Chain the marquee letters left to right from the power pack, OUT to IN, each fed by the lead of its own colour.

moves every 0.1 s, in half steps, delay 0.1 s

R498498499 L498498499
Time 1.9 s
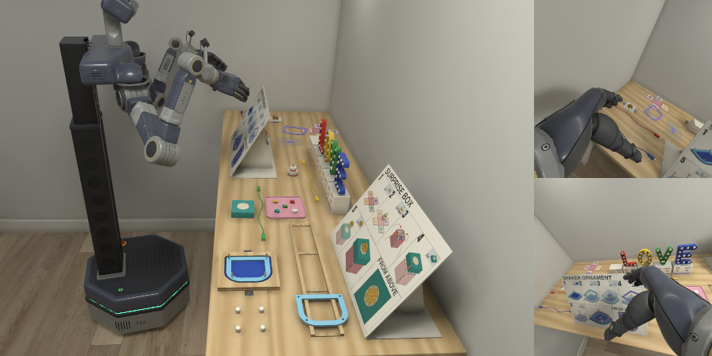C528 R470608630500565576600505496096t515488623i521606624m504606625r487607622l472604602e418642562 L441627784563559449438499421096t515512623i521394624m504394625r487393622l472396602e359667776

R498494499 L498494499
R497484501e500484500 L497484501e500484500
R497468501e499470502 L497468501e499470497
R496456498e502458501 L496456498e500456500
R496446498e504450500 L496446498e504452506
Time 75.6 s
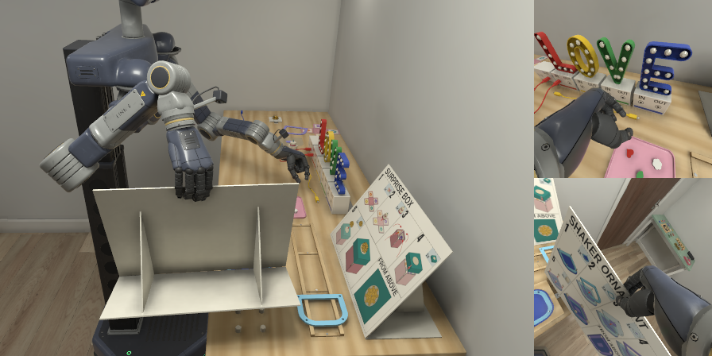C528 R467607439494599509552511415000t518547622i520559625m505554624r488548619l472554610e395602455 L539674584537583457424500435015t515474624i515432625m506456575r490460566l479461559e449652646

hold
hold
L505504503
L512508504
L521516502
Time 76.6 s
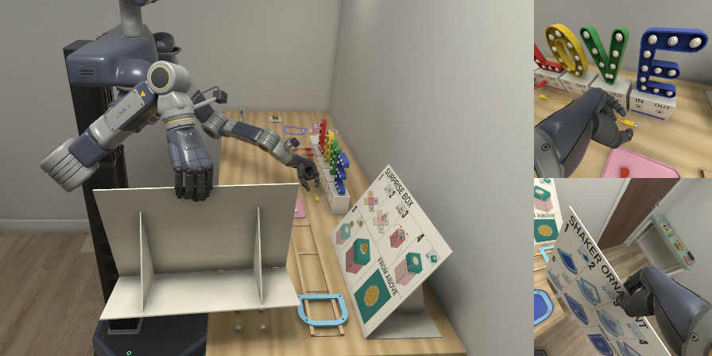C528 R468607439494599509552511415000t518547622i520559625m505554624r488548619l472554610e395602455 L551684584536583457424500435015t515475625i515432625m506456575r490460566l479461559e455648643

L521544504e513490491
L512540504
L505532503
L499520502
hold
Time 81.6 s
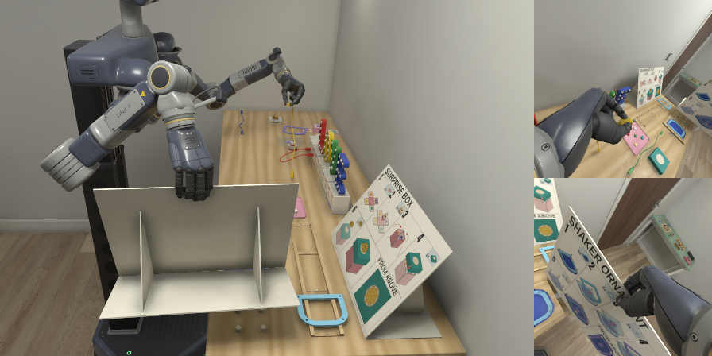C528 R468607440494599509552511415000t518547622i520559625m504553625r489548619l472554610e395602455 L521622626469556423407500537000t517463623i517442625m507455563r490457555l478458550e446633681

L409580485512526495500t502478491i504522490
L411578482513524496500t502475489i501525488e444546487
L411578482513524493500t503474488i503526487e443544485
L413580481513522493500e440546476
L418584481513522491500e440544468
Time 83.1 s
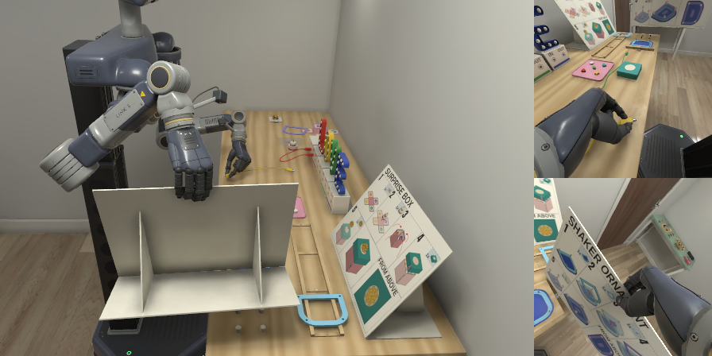C528 R467607439494599509552511415000t518547622i520559625m504553625r488549619l472554610e395602455 L470691615457583464436500577000t517463623i516442625m507455563r490457555l478458550e404664643

L495520502t501477490i505523489
Lt500485494i503515494m500500499
Lt499490496i502511496
hold
hold
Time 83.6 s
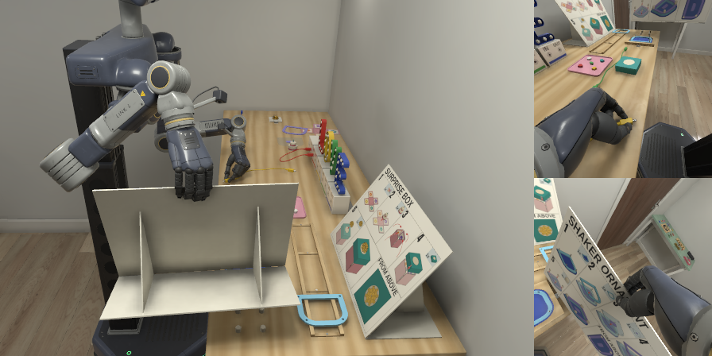C528 R467607439494599509552511415000t518547622i520559625m504553625r488549619l472554610e395602455 L469694615457583464436500577001t517464623i516442625m507455562r490457555l478458550e403664641

hold
Lt500494498i501506498
Lt501500500i501500500
Lt500501500i500499500
Lt500502500i500498500
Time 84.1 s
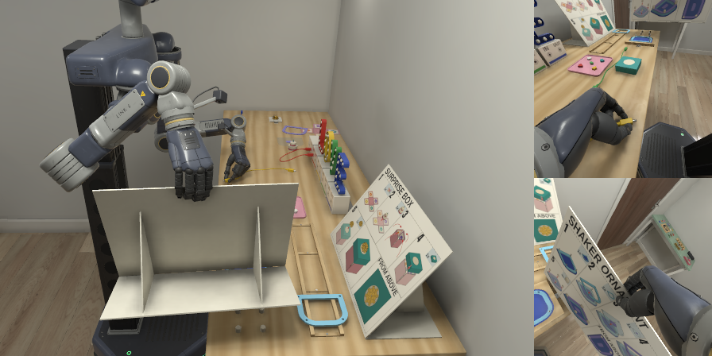C528 R467607439494599509552511415000t518547622i520559625m504553625r488549619l472554610e395602455 L469694615457583465436500577003t517466624i516440625m507455562r490457555l478458550e403664641

Lt499503500i499497500
Lt499507500i499493500m500500502r500501502l500501501
Lt499507500m500502507r500504504l501502505
Li500495500m500501505r500501505l500501504
Lt499503500i500498500m500501506r500501503l501502504
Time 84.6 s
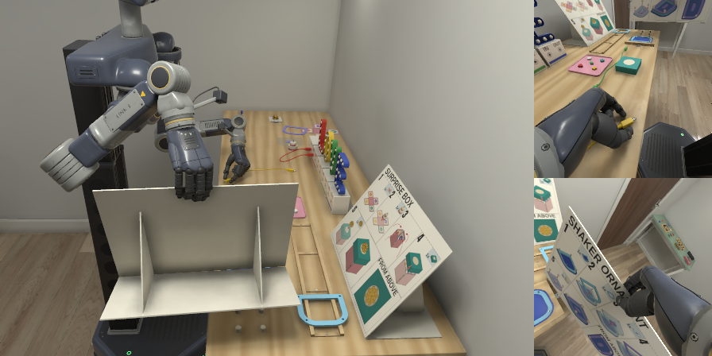C528 R467607439494599509552511415000t518547622i520559625m504553625r488549619l472554610e395602455 L469694615457583465436500577014t516473624i515433625m507456567r490459559l478460554e403664641

Lt499501501m499499504r500499504l500501504
Lt499501501m499499504r500500504l501501504
Lm500500502
L498498504m500500502r500500502
Lm500500502l500500501
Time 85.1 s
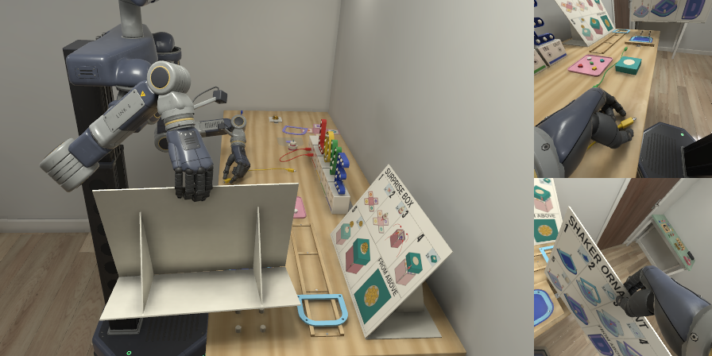C528 R467607439494599509552511415000t518547622i520559625m504553625r488549619l472554610e395602455 L469694615456583465436500577016t515475625i515432625m506456572r490459565l479461559e403664641

Lm500500502r500501501
Lr500501501
hold
hold
L497490501
L497480501
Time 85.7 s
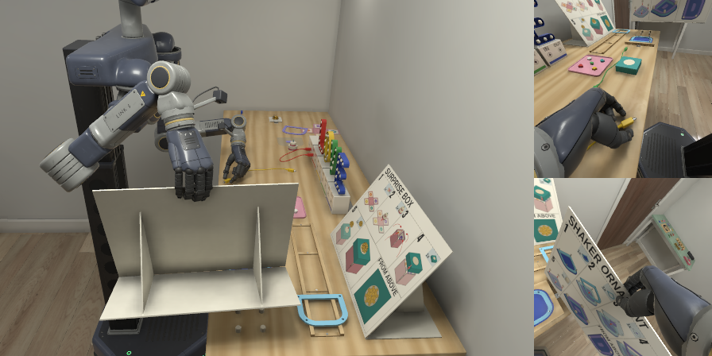C528 R467607439494599509552511415000t518547622i520559625m504553625r488549619l472554610e395602455 L470694615456583465436500577016t515475625i515432625m506456574r490460566l479461560e403664641

L496462503
L496448503
L498442504
L499444502
L497458501
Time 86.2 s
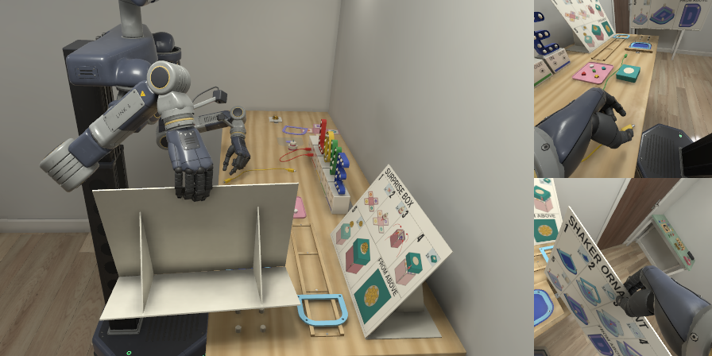C528 R467607439494599509552511415000t518547622i520559625m504553625r488549619l472554610e395602455 L470681615457583465436500577016t515475625i515432625m506456574r490460566l479461560e405663648

L497476501
L497488501
hold
hold
L498500504
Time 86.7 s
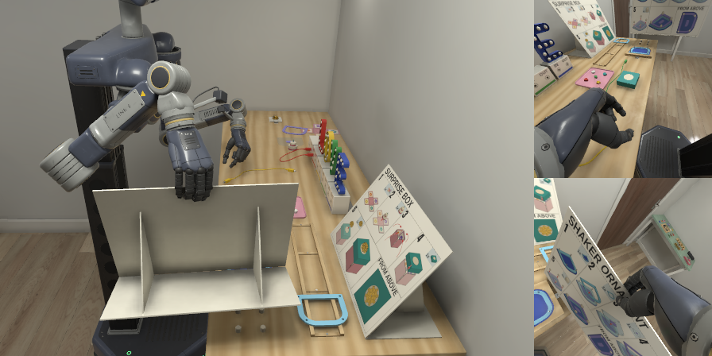C528 R467607439494599509552511415000t518547622i520559625m504553625r488549619l472554610e395602455 L469676615457583465436500577016t515475625i515432625m506456574r490460566l479461560e406662650

Li500499500
Lt500504501i499494502
Lt500515502i499482502
Lt500527500i500474500
Lt500531498i500472497
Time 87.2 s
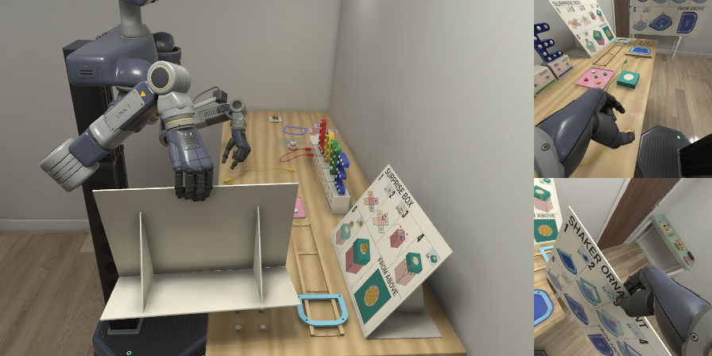C528 R467607439494599509552511415000t518547622i520559625m504553625r488549619l472554610e395602455 L470676615457583465436500577040t515490626i515413627m506456574r490460566l479461560e406662650

Lt500522497i501481497
hold
Lt500503499
hold
Lt500496501i499504501
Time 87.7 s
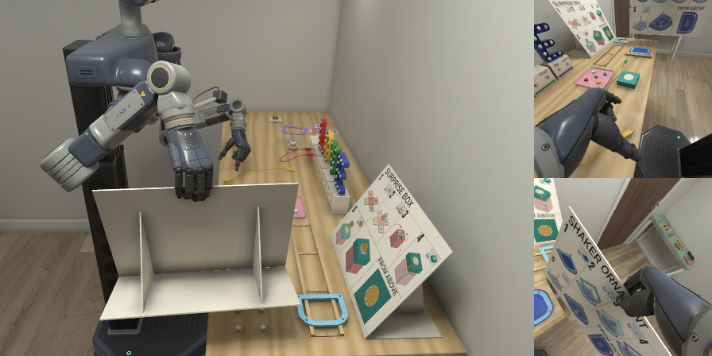C528 R467607439494599509552511415000t518547622i520559625m504553625r488549619l472554610e395602455 L470676615457583464436500577070t515512623i516396624m506456574r490460566l479461560e406662650

L504498506500492500500t500488501i499512501
L513496513501482498500t500485500i500512501
L529492523501466498500t500488496i500508497
L541490530501452498500t500490491i500508489e489506468
L550490534504440497500t501488484i501511482e490508453
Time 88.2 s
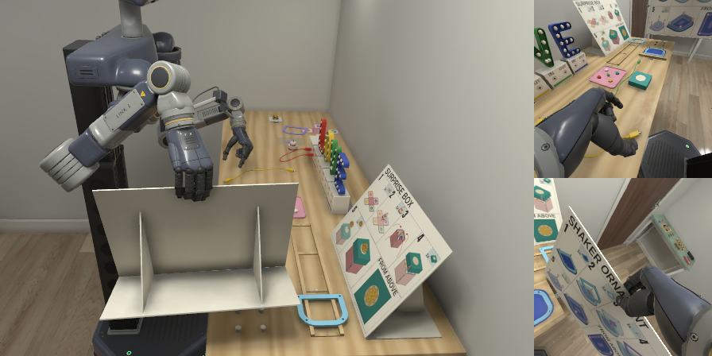C528 R467607439494599509552511415000t518547622i520559625m504553625r488549619l472554610e395602455 L476675618467583456420500559043t515493620i515414622m506456574r490460566l479461560e404663645

L553492538504436497500t501490487i501510486e499510430
L554492539504434497500t501489492i502510493e507508419
L555496537504434500500t501490497i501510499
L555498537504434500500t501490499i501509500
L554500539504432500500t500497498i500502498m500500499r500500499l500500499
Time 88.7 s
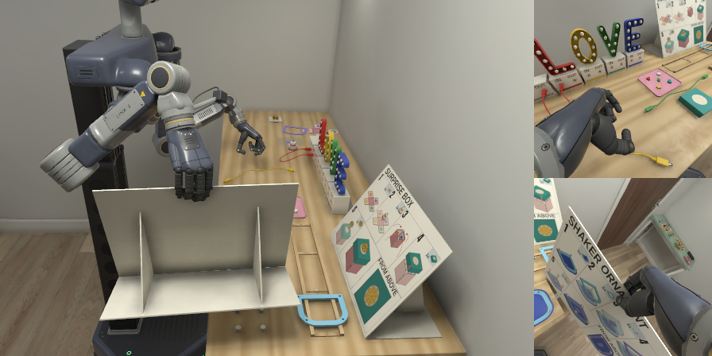C528 R467607439494599509551511415000t518547622i520559625m504553625r488549619l472554610e395602455 L493674628499585448400499501017t517475607i517431608m506456574r490460566l479461560e405665628

L554504539504432500500t499503500i500503500m500501500r499500500l500499500
L555508537504434500500t500497500i500503500
L554514534504434500500t500498499i501505499m500500499r500499500l501500500
L553520533504434500500t500499500i500502500m500499500r500500501
L546524528504440502500t500499500i500502500
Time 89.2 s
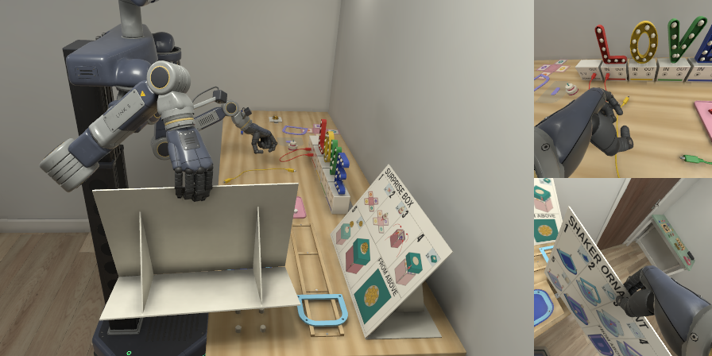C528 R467607439494599509552511415000t518547622i520559625m504553625r488549619l472554610e395602455 L509677638528587459419499442012t517473606i518436607m506456573r490460566l479461559e405664622

L537524523504448502500t501492498i501507497m500500499r500500498l500500498e500502610
L533528523504450502500t500499500i500502500m500500501r501500500l500500501
L537528521502448501500t500501501i499498501r500500501l500500501
L536528523502448501500t500502501i499496502r500500501
L526520515501462498500
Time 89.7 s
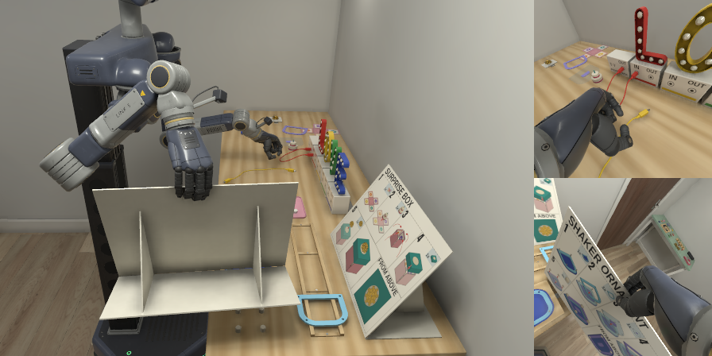C528 R467607440494599509552511415000t518547622i520559625m504553625r488549619l472554610e395602455 L520685645541589479455500411010t517471606i518437607m506456574r490460566l479461560e413662649

L515510510501478498500
L503504504500490500500
hold
L496500503
hold
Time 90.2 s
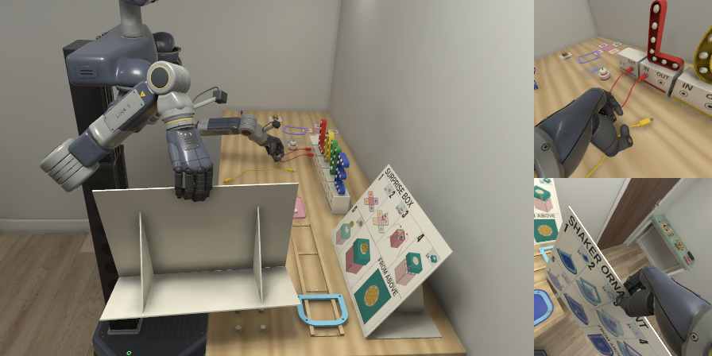C528 R467607439495599509552511415000t518547622i520559625m504553625r488549619l472554610e395602455 L523686646543589484465500406010t517471606i518436608m506456574r490460566l479461560e417661651

hold
hold
hold
hold
hold
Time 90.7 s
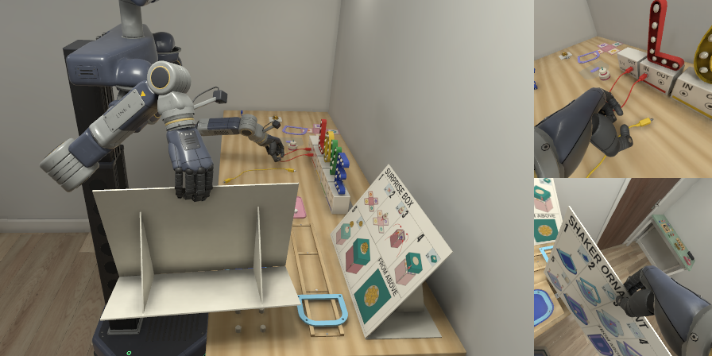C528 R467607439494599509552511415000t518547622i520559625m504553625r488549619l472554610e395602455 L523686646543589484465500406010t517471606i518436608m506456574r490460566l479461560e417661651

L505504498
L513510496
L525520490
L533528488
L533536488
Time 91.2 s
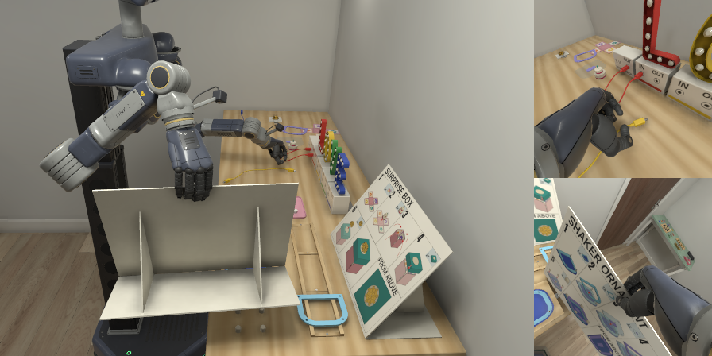C528 R467607439494599509552511415000t518547622i520559625m504553625r488549619l472554610e395602455 L528691644543589484465500406010t517471606i518436608m506456574r490460566l479461560e423660654

L525542490e530490511
L516534495
L505522498
L500510500498500499500
hold
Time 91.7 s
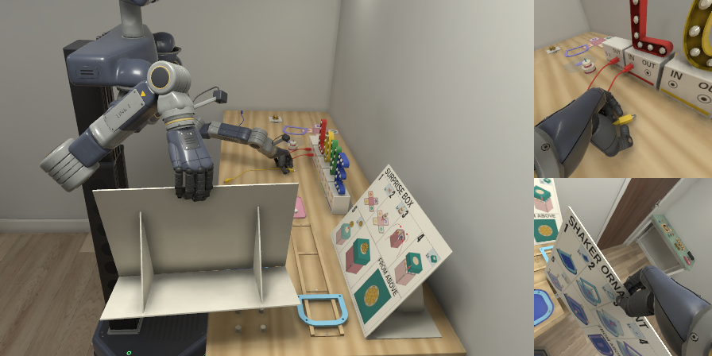C528 R467607439494599509552511415000t518547622i520559625m504553625r488549619l472554610e395602455 L533698642543589484465500406010t517471606i518436608m506456574r490460566l479461560e428658655

hold
Li500499500
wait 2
Lt500496501i500504501
L496502503
L496504503t500496500i500505500
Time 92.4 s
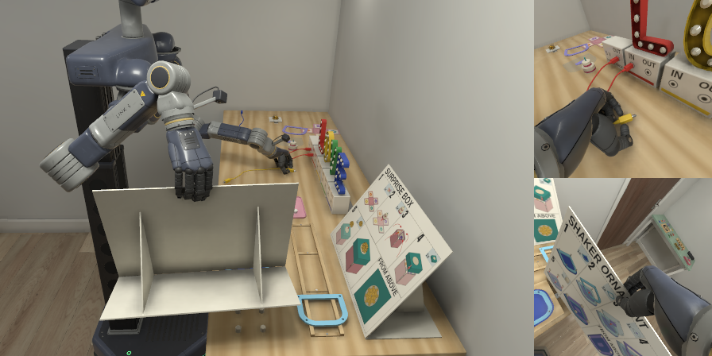C528 R467607439494599509552511415000t518547622i520559625m504553625r488549619l472554610e395602455 L532698642544588483465500406006t518468607i518438608m506456574r490460566l479461560e427658655

Lt500497500i501505500
L499506502i501505500
Lt500499500i500501500
Lt500497497i501504497m500500499r500500499l500500499
Lt501491494i502510494m500500497r500500497l500500497
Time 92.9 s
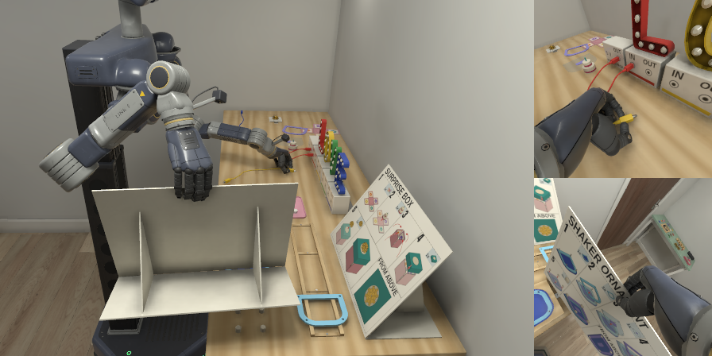C528 R467607439494599509552511415000t518547622i520559625m504553625r488549619l472554610e395602455 L532699642544588483465500406002t518466606i519442607m506456574r490460566l479461560e427658655

Lt501486492i502514492l501500497
Lm500500497r500500497
Lt501485493i501515492m500500497r500500497l501499497
Lm500500497r500500497
Li500515491m500500497r500500497l500500498
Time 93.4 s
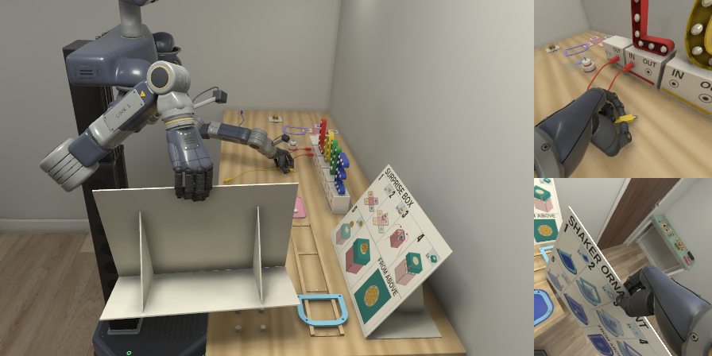C528 R467607439494599509552511415000t518547622i520559625m504553625r488549619l472554610e395602455 L533699642544588483465500406001t517465605i520443608m506456569r490460561l479460555e428658655

L496494503m500500497r500500497l500500498
L497480505500498500500
L501456512498486499500t503487493i502514491m500500497r500499498l500499498
L503440520497472501500t502492496i501510494m500500497r500499498
L512446529495460502500t502494497i501507495m500500497
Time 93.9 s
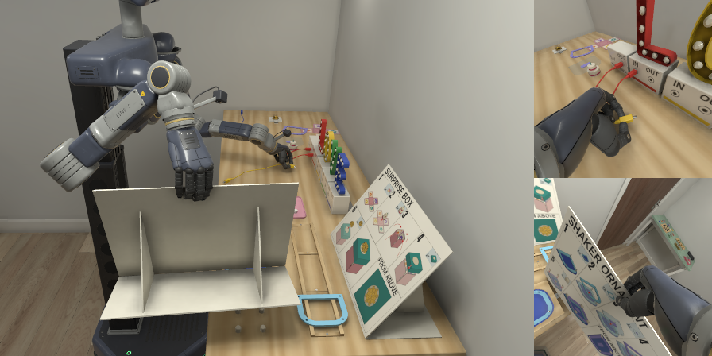C528 R467607440494599509552511415000t518547622i520559625m504553625r488549619l472554610e395602455 L533690644545588487475499403001t518466606i519443608m506456564r491459557l479459552e431657656

L522462536495454502500t502492496i502509495m500499498r499499499l500499499
L539492529495460502500t501490495i502510494e577464499
L552516517496470500500t500491496i501509495r500499499l500499499e573464492
L542520510498484499500t500493497i500508496r500498499e551474488
L524514505t501491496i501509495e527484491
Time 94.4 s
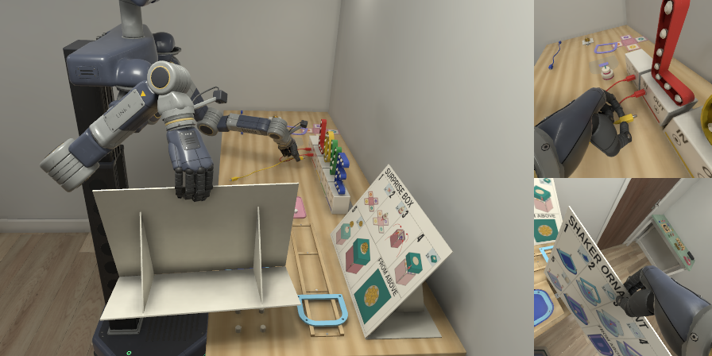C528 R468607439494599509552511415000t518547622i520559625m504553625r488549619l472554610e395602455 L544689651546589498506495400002t518466606i518443608m506455562r490458556l478458551e449649654

L510506503t501489494i502511493
L501500503t501493497i501507496
hold
hold
hold
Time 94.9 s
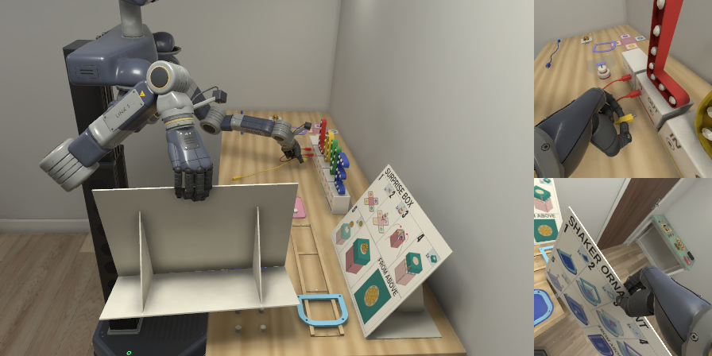C528 R467607439494599509552511415000t518547622i520559625m504553625r488549619l472554610e395602455 L545690651547588498506495400002t518466606i518443608m506455562r490457556l478458551e450648654

hold
hold
hold
L510500503
L521500502
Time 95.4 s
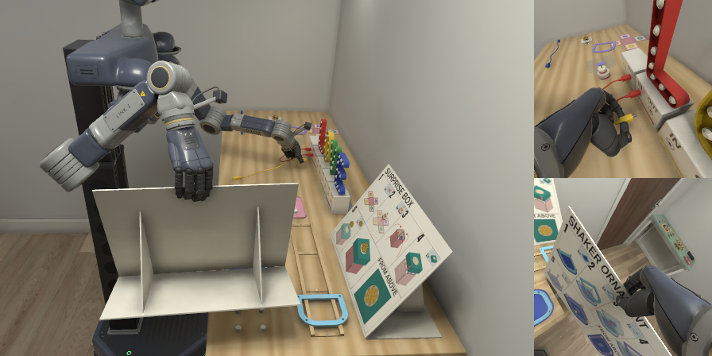C528 R467607439494599509552511415000t518547622i520559625m504553625r488549619l472554610e395602455 L546690651547588498506495400002t518466606i518443608m506455562r490457556l478458551e451648654

L522500500
L520500501
L516498504
L512498504
L508498502
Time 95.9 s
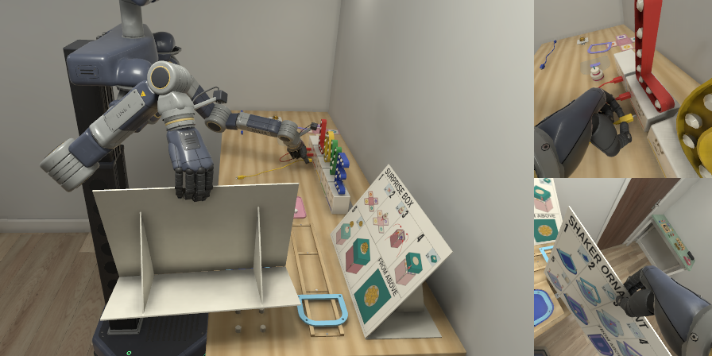C528 R467607439494599509552511415000t518547622i520559625m504553625r488549619l472554610e395602455 L552690651547588498506495400002t518466606i518443608m506455562r490457556l478458550e456644652

L505498503
L505498503
L504498502
L504498502i502508495
L505498503t501491496i502509494
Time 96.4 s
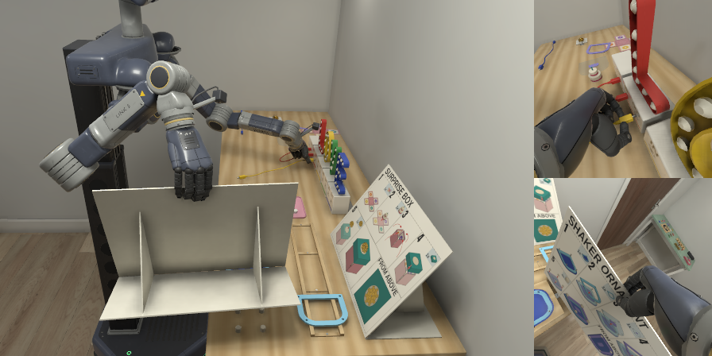C528 R467607439495599509552511415000t518547622i520559625m504553625r488549619l472554610e395602455 L553690651546589498506495400002t518466606i518443608m506455562r490457556l478458550e457644652

L506496501t501489495i502511493
L506496501t502488494i502512492
Lt503486493i503514491
Lt503485492i503515490
hold
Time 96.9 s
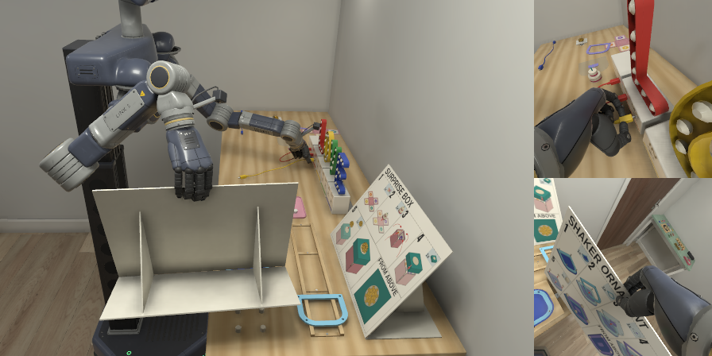C528 R467607440494599509552511415000t518547622i520559625m504553625r488549619l472554610e395602455 L554690651547588498506495400001t517465606i519443608m506455562r490457556l478458550e458643651

hold
hold
hold
Rm501489494 L504498502t504482490i504517488
Lt504479487i505520485
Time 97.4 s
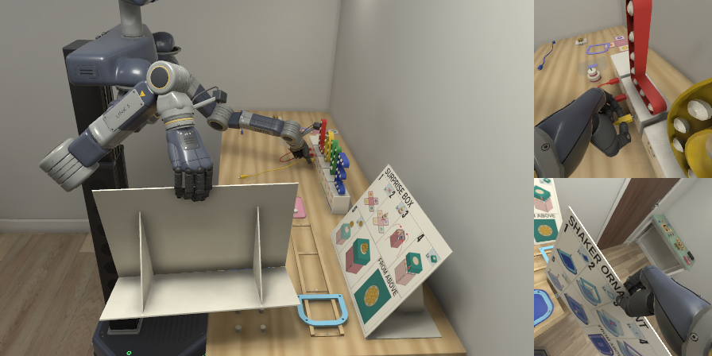C528 R467607439494599509552511415000t518547622i520559625m505554625r488549619l472554610e395602455 L554690651547589498506495400002t517466606i518443608m506455562r490457556l478458550e458643651

L506498501t505478486i505521484
L509498500
L511498501
L513496502
L515496501
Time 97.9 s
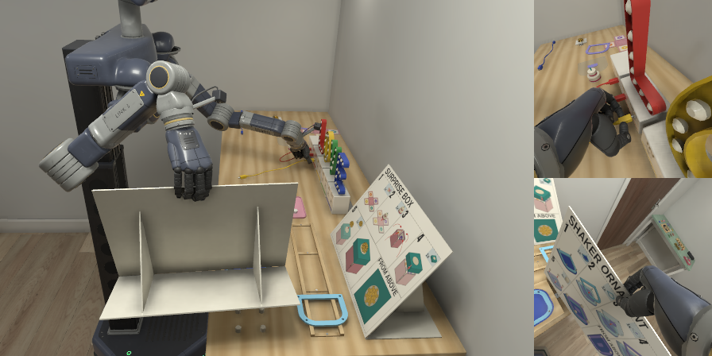C528 R467607439495599509552511415000t518547622i520559625m506554625r488548619l472554610e395602455 L555690651546589498507495400002t517466606i519443608m506455562r490457556l478458550e459642651

L515496501
L515494501
L515494501
L513494500
hold
